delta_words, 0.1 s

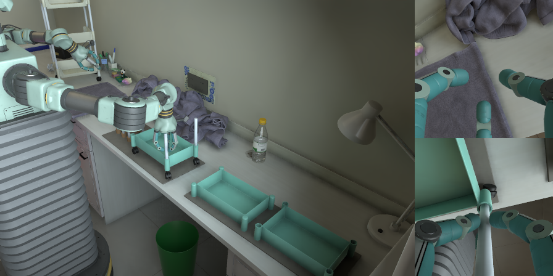R -154 762 1210, -1 100 1, -5 1 -100, 14, tips 0 -13 146, 14 7 147, -14 7 146. L -587 624 1801, 49 74 46, 68 0 -73, 39, tips 0 28 147, 24 -14 147, -24 -14 147. Base. Camera 1699, 1 51 86, 100 -2 0

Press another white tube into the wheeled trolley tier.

R left 1 up 52 tipaway 0 open 29t500480500i515509500m485510500 L left 2 up 1 near 1 tipaway 0 open 1t500500500i500500500m500500500 B500500500
